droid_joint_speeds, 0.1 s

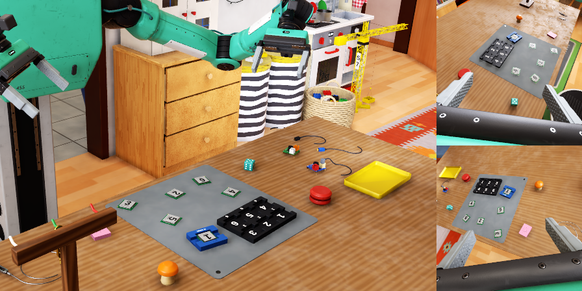R joints 59 54 -36 136 72 -79 -140, 503 -160 1043, 56 52 -65, 57 -81 -15, 110. L joints 15 63 15 104 -73 84 -43, 536 448 1010, 44 -69 -58, -86 -50 -5, 110. Torso joints 532. Camera 1625 -634 1495, -70 58 -42, 62 78 5

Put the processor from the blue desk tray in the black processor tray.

[-0.01, 0.00, 0.00, 0.00, -0.01, 0.00, 0.00, 0.00, 0.12, -0.11, -0.23, -0.02, 0.21, -0.38, -0.17, 0.00, 0.002]
